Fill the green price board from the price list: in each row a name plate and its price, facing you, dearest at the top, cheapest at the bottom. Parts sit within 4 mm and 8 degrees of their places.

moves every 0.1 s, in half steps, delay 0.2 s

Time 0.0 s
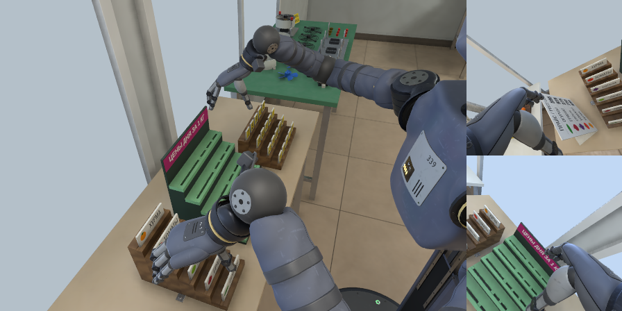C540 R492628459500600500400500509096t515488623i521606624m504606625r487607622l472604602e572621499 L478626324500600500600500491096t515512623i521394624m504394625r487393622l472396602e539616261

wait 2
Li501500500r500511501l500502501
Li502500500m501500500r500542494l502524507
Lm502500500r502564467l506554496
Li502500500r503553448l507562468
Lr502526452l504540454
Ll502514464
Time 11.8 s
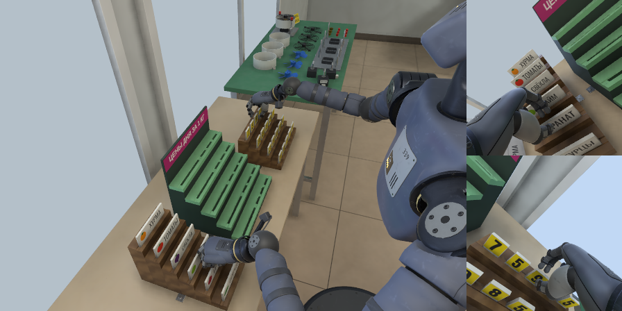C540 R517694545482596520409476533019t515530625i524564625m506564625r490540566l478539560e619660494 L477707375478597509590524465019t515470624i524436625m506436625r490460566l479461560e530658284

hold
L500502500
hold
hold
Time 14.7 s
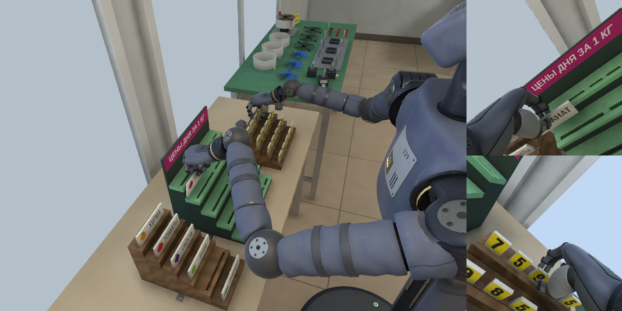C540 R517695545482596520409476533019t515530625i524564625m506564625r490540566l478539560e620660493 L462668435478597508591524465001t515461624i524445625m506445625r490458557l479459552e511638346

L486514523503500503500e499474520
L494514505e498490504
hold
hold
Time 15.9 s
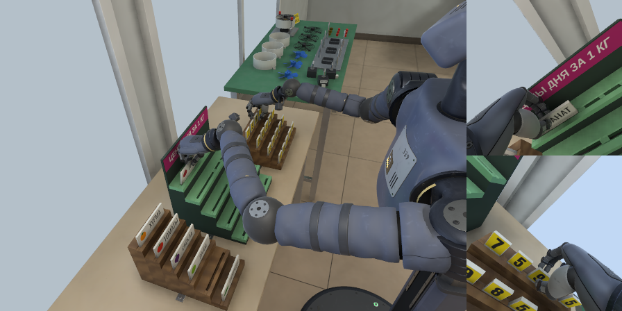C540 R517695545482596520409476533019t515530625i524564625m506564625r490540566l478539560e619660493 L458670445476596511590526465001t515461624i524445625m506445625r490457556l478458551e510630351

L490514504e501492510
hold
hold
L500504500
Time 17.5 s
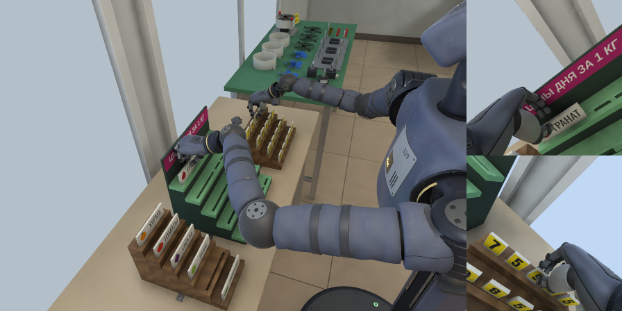C540 R517691546490598516407485534003t515538625i524555626m506555626r490540566l478539559e616656497 L455666438466593513587536466018t515470624i524437625m506437625r490459560l478460554e506627343

R468416475t502522491i497489496m499490495r500500497 L478518393498500491500r500500502l500500502e488506402
R453418461500500503500m499489495r500500497l501500497 L477522396496500493500r500500502e495506406
R444430445500500503500 L474528398497500494500e501504409
R438444432503500503500r500500497l500501498 L473530400499500493500r500500501l501500501
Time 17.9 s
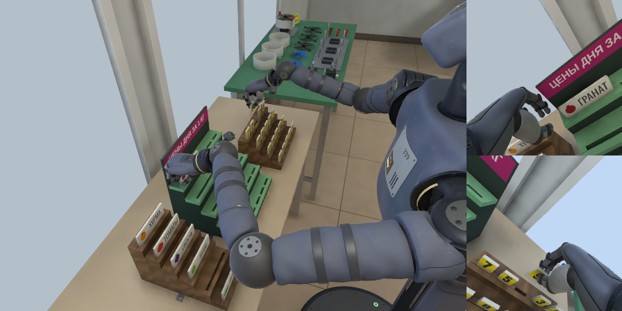C540 R510674540489598517407483534001t515539625i523555626m506555625r490540562l479539556e611652500 L450669415471595511589531465018t515470624i524437625m506436625r490459564l478460558e503628322

R438458421503500503500l500500498 L476536400498500491500r500501501
R440468414501500504500 L477540407497500494500
R443478408r500501497l500501498 L482546433499500496500r500501501l500501501
R444486407500498503500 L489550461499500496500e508510479
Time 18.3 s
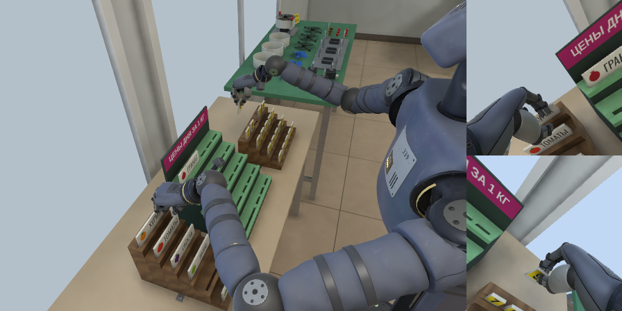C540 R497665524486597518408481534001t515539625i523555626m507555626r490540559l479539554e599654498 L445677394476597510590526465018t515470624i524437625m506436626r490460565l479460559e506630304

R446494406501498504500 L495546483
R447500407501500504500r500501499l500501499 L499536496
R450502405 L501520501
R450504402500500503500 L500504500
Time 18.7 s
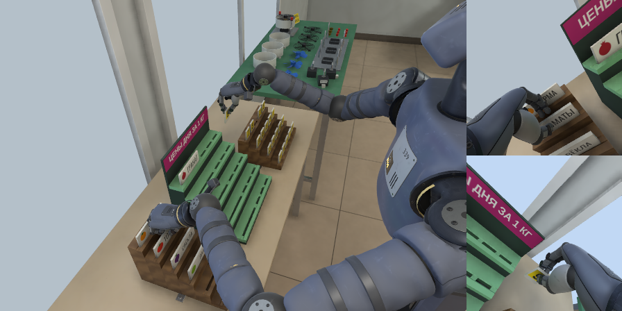C540 R485663503484597519408478534001t515539625i523555626m507555626r490541557l478541552e586658491 L444687388478597509590524465018t515470624i524437625m506436626r490460566l478461560e508633301

R452508400501500504500r500502499l500501499
R453510402501500504500
R454512409
R458514419501500501500
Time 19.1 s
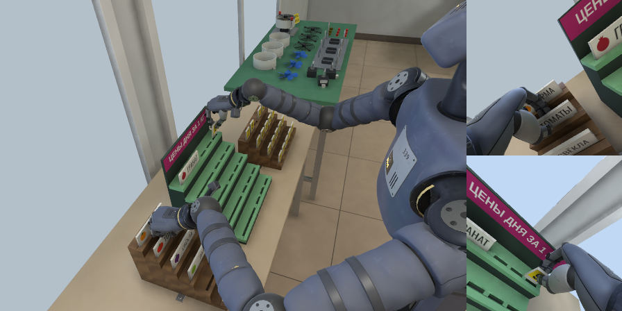C540 R474664482481596520409476534001t515539625i523555626m507555626r490543556l478542551e574662481 L444687388477597509590524465018t515470624i524437625m506436626r490460566l478461560e508633301

R470516444
R483518470500500503500
R493514490
R499506499
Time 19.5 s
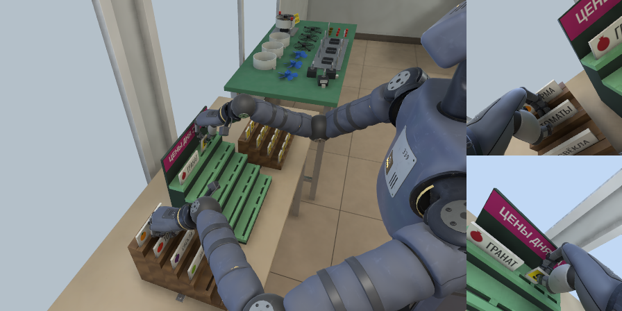C540 R467668469480596520409474534001t515539625i523555626m507555626r490543556l478542551e567664473 L444688388478597509590524465018t515470624i524437625m506436626r490460566l478461560e508633301

hold
hold
R503502500
R504504502497498500500
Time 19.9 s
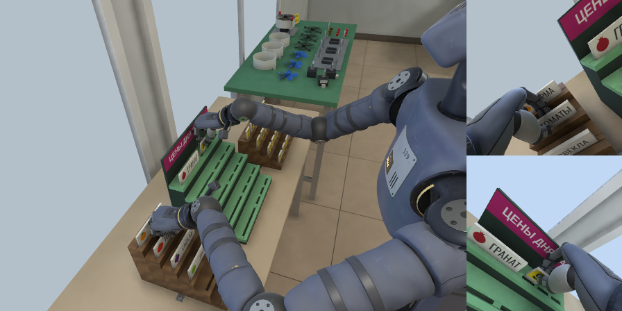C540 R467669469480596520409474534001t515539625i523555626m507555626r490543556l478542551e568664472 L444687388477597509590524465018t515470624i524437625m506436626r490460566l478461560e508633301

R503506503
R501508501
R499510501
R496512501
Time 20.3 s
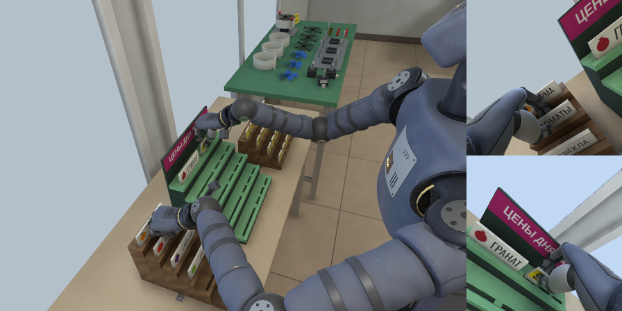C540 R467670469480596519409475533001t515539625i523555626m507555626r490543556l478542551e569665473 L444687389477597509590524465018t515470624i524437625m506436626r490460566l478461560e508633301

R494514503 L500500500
R493516504
R494510503
hold
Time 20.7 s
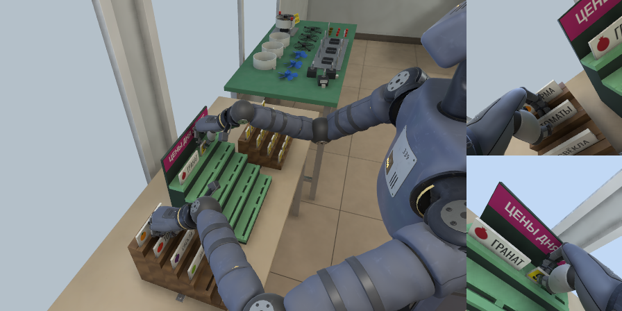C540 R466673469480596519409475533001t515539625i523555626m507555626r490543556l478542551e569665472 L444687388477597509590524465018t515470624i524437625m506436626r490460566l478461560e508633301

hold
R500502500501500504500t502511496i499495498m499494497
R500500500505498509500t501500500i500499500m500499500
R501498499509496513500t500498500i500502500m500501500
R501494499509496516500t500498500i500503500m500503500
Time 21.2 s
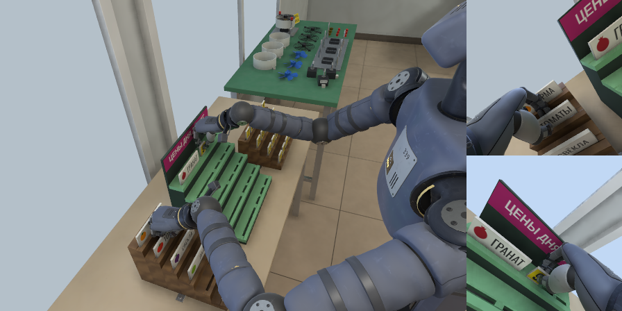C540 R466673469478596519410472533001t515539625i524555626m506555626r490543556l478542551e570666472 L444687388477597509590524465018t515470624i524437625m506436626r490460566l478461560e508633301

R503480500507498510500t500497499i500504499m500504499
R507468507t500493499i500507499m500508499r500499502l500499501
R523474528i500506500r500497503l501497503
R543490553499500499500t500495500m500504500r500498506l501497504e542492543
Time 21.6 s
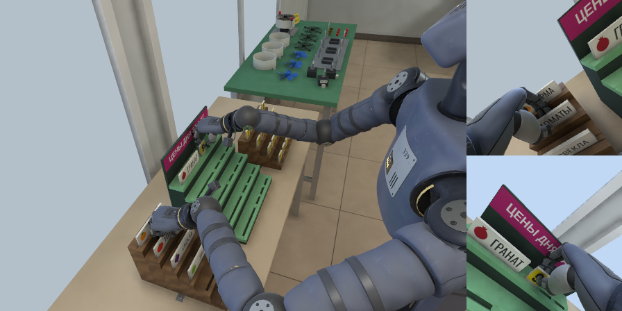C540 R466670470470592524412463529008t515536624i524559625m507559626r490543556l478542551e573667474 L444687389477597509590524465018t515470624i524437625m506436626r490460566l478461560e508633301

R561506575497500497500r500499504l500499504e566492554
R569516584497500497500r500500503l500500503e577490554
R570522585499500496500r499501504l500500502
R569522584499502496500
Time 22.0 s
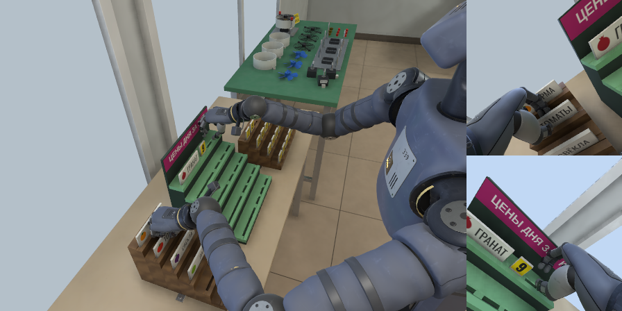C540 R476669482471593523411465529019t515530624i524564626m507564625r490541561l478540555e586665484 L444687388478597509590524465018t515470624i524437625m506436626r490460566l478461560e508633301

R567524582499502496500r500500502l500500502
R569526584499500496500r500500502
R569526584499500496500
R569526584r500499501l501500502
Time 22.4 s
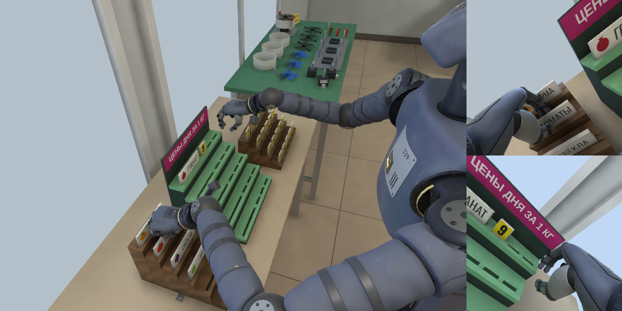C540 R491674500474594523410468530020t515529624i524564626m507564625r490541565l478539557e604660493 L444687388478597509590524465018t515470624i524437625m506436626r490460566l478461560e508633301

R569528584499502496500
R569528584499502496500
R566528583499500496500
R566530583499500496500
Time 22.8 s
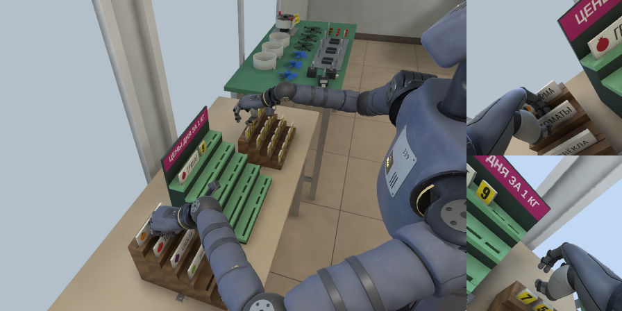C540 R507680519476595522410470531020t515529624i524564626m507564625r490540566l479539559e621652499 L444687389477597509590524465018t515470624i524437625m506436626r490460566l478461560e508633301

R566530583499502496500
R566532583499502496500
R565536582499500496500
R560538578499500496500
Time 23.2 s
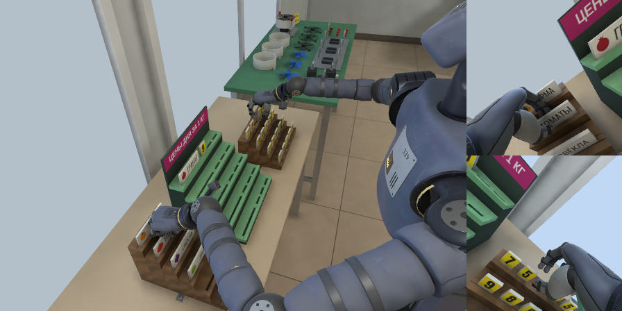C540 R521687537479596521409473532020t515529624i524564626m507564625r490540566l479539559e632642502 L444687389477597509590524465018t515470624i524437625m506436626r490460566l478461560e508633301

R544542560
R528544539
R512544519
R503536506
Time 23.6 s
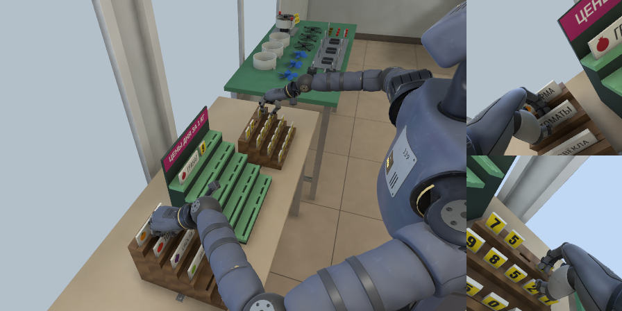C540 R533696552481596520408476532020t515529624i524564626m507564625r490540566l479539559e634636504 L444687389477597509590524465018t515470624i524437625m506436626r490460566l478461560e508633301

R500522497
hold
hold
R500498500
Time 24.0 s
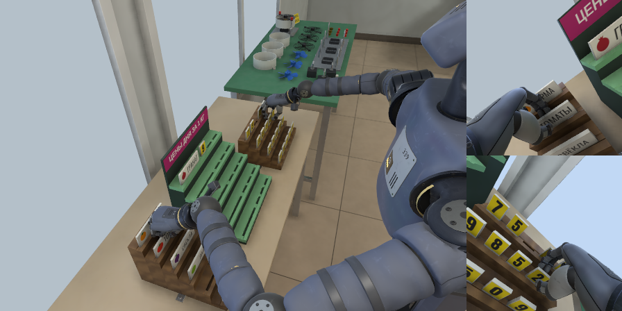C540 R533702553481596520408476532020t515529624i524564626m507564625r490540566l479539559e633639503 L444687389477597509590524465018t515470624i524437625m506436626r490460566l478461560e508633301

R500498500499500499500t500504500i500495500m500496500
R499500501499502496500i500494500m500495500
R499500501497502494500t500504500i500493500m500495500
R499498501497502494500t500504500i500493499m500495500
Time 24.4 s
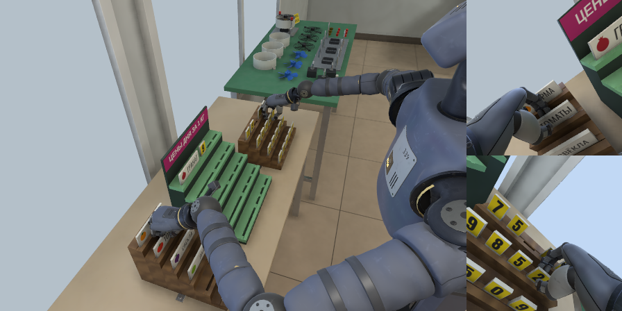C540 R533702554483597520408477532014t515532624i524560626m507561625r490540566l479539559e633638504 L444687389477597509590524465018t515470624i524437625m506436626r490460566l478461560e508633301

R499498501496500493500t500504500i500493499m500495500
R499500501496502493500t500504500i500494500m500495500
R499496501498502491500t499500500i500498500m500494500
R500486500t500504499i499498499m500498499
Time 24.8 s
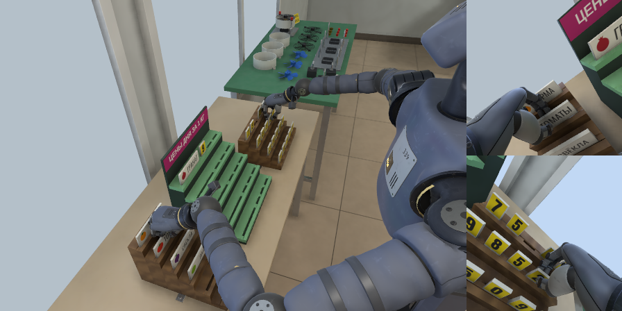C540 R533702554488598517408483534004t515535625i524554626m507555626r490540566l479539559e630637505 L444687389477597509590524465018t515470624i524437625m506436626r490460566l478461560e508633301

R499470499499500499500t501512496i498495497m499496497r500501498l500500498
R494450497t502520493i498492497m499494496r500500497
R486434494501500501500t502520492i498491496m499493496l501500497e504458513
R471424483i498490496m499492496r500500497e498458513
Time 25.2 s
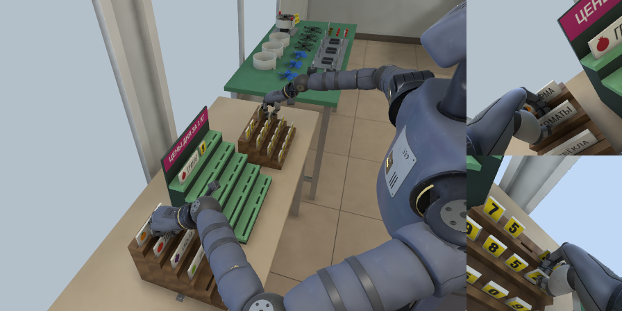C540 R533696554491598516407485534002t515537624i523553625m506554625r490540564l479539558e630633506 L444687389477597509590524465018t515470624i524437625m506436626r490460566l478461560e508633301

R454420471500500503500t502519493m499491496r500500497l501501498e482468513
R441426459l500500498
R436440448500500503500r500500497l500500498
R433450439501500504500
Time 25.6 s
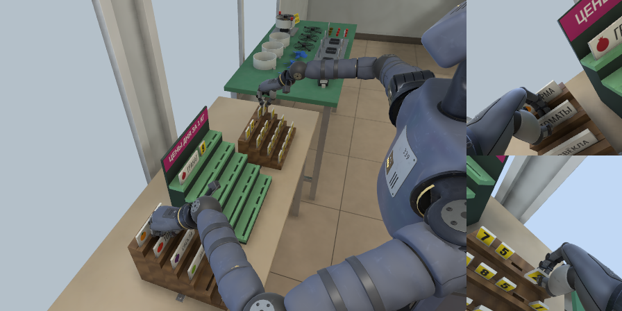C540 R524679548489598517408484535001t515537624i524553625m506554625r490540561l479540555e627626509 L444687389477597509590524465018t515470624i524437625m506436626r490460566l478461560e508633301

R435460432i497490496r500501497l500501498
R435466427501500504500
R434472422
R435478421r500501498l500501498
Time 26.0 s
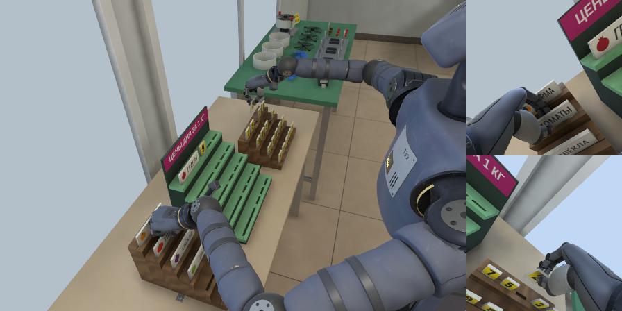C540 R509670534486597518408481535001t515537624i523553625m506553625r490541558l478541553e618634508 L444687389477597509590524465018t515470624i524437625m506436626r490460566l478461560e508633301

R437482420501498504500
R438488418
R441492415r499501499
R443494414501500501500
